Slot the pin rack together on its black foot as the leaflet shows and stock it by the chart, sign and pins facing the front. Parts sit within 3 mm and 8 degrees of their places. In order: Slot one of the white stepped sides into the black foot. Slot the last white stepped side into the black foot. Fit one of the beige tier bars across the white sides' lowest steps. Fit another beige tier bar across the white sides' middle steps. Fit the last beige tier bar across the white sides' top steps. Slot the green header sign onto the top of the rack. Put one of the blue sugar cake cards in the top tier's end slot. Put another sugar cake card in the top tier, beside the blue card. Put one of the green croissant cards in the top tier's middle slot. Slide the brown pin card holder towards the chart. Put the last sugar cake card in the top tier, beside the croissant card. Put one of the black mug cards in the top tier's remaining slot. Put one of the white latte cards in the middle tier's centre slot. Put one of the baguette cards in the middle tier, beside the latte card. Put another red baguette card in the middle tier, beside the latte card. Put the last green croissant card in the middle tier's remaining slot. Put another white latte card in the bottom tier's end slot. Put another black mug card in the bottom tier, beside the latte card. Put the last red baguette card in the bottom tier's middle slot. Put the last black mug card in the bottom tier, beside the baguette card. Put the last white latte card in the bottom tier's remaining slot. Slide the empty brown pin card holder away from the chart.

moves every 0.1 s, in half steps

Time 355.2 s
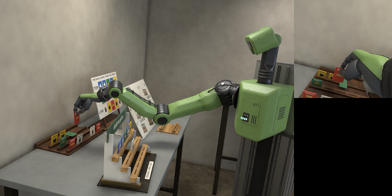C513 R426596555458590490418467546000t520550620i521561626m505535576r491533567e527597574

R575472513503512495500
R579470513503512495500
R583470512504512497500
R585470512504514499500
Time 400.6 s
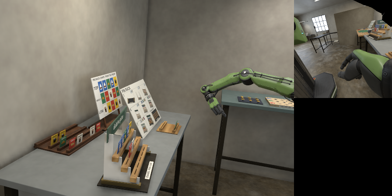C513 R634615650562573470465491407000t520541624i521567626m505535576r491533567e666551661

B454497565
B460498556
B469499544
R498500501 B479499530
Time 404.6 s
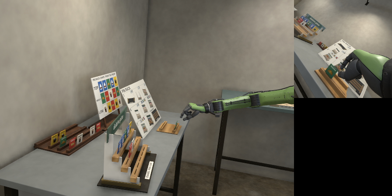C513 R566617631433574503426434487000t520541624i521567626m505535576r491533567e684589662

R482488497498536501500
R479488494496536495500
R478488490493534492500
R474490483489532487500
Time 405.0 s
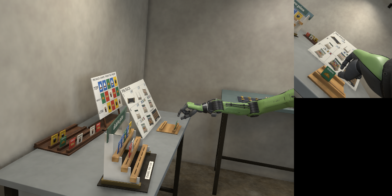C513 R562615629439578516422438510000t520541624i521567626m505535576r491533567e679602650

R471492480486528483500
R475502474486518483500
R484510476489510487500
R493510485
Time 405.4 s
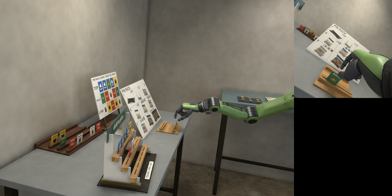C513 R557617624451586516418448525000t520541624i521567626m505535576r491533567e670607634

hold
R501500502500500500500
hold
R500502500
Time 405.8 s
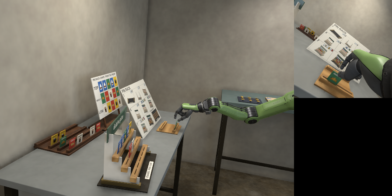C513 R557617624451586516418448525000t520541624i521567626m505535576r491533567e669607633

R498514501499500498500
R496528501497502497500
R496530501497502497500
R498526501499500496500
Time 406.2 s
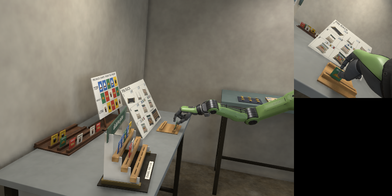C513 R556622624453587514417451526000t520541624i521567626m505535576r491533567e669608632

R500514500
hold
hold
Rt501508497i500494500
Ri500492500
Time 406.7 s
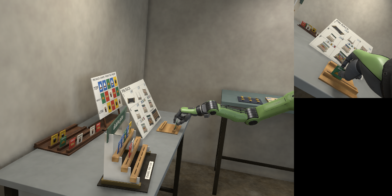C513 R557624624454587514417451526000t520545623i521564626m505535576r491533567e669609632

hold
hold
Rt501503498i500496498
Rt501504497
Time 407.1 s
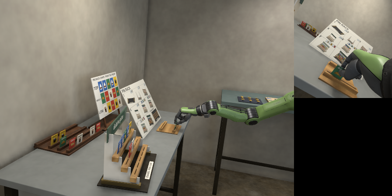C513 R557624624454587514417451526000t521547622i521560626m505535576r491533567e670609632

Rt501506496i500495498
Rt501506496i500494498
Rt501507497
Ri499493498
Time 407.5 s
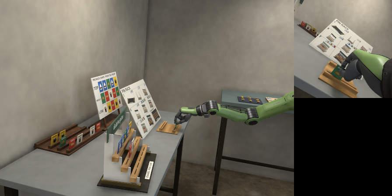C513 R557624624454587514417451526000t521548620i521560625m505535576r491533567e670609632

hold
hold
R500492500
R500482500500502500500
